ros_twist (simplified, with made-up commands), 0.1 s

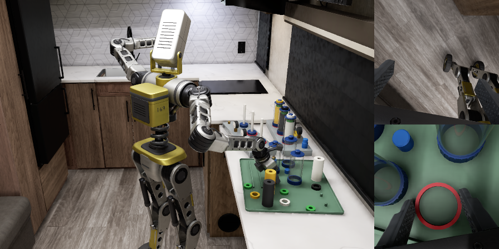R 210 -520 22, 45 -18 -88, -37 -93 0, 61. L 359 395 295, 0 0 -100, 0 -100 0, 110. Base. Camera -1020 -1314 862, 62 69 -38, 74 -67 -1

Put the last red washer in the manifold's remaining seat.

right_twist: {linear: {x: -0.004, y: -0.002, z: 0.162}, angular: {x: 0.00, y: 0.00, z: 0.00}}
right_gripper: {position: 0.051}
left_twist: {linear: {x: 0.000, y: 0.000, z: 0.000}, angular: {x: 0.00, y: 0.00, z: 0.00}}
left_gripper: {position: 0.110}
cmd_vel: {linear: {x: 0.000, y: 0.000}, angular: {z: 0.00}}
